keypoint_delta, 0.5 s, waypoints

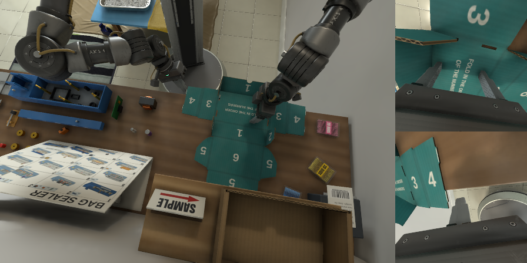R -80 691 376, 45 85 -26, -87 49 10, 0. L 204 660 261, -15 99 3, -21 0 -98, 84. Base. Camera 1456, -3 97 26, 100 3 0

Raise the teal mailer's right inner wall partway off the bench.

R528449480501499500501499500 L501507500496499494498500503 B500500499
